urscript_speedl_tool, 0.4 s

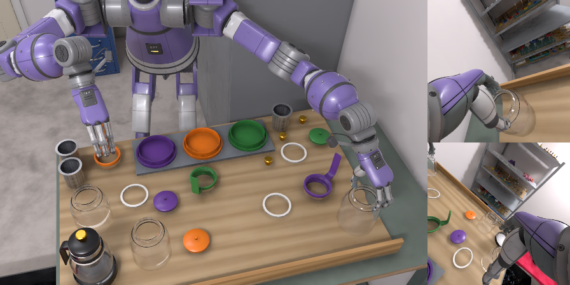R -283 849 797, 0 100 0, 39 -1 -92, 96, tips 15 -12 123, 21 106 124, 4 106 125, -13 107 122. L 401 984 705, 0 100 0, -58 0 82, 66, tips 15 -7 124, 24 -88 125, 6 -89 125, -10 -40 66. Base. Camera 1125, 0 74 67, 100 0 0

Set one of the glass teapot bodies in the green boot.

speedl(in_tool([0.000, 0.000, 0.000, 0.00, 0.00, 0.00]), a=5) # right
rq_move(0) # right
set_thumb([0.000, 0.000, 0.000]) # right
set_index([0.000, 0.000, 0.000]) # right
set_middle([0.000, 0.000, 0.000]) # right
set_ring([0.000, 0.000, 0.000]) # right
speedl(in_tool([0.000, 0.000, 0.000, 0.00, 0.00, 0.00]), a=5) # left
rq_move(130) # left
set_thumb([0.001, -0.027, -0.001]) # left
set_index([-0.001, 0.013, 0.000]) # left
set_middle([0.000, 0.013, -0.001]) # left
set_ring([0.000, 0.000, -0.005]) # left
set_base([0.000, 0.000, 0.000])
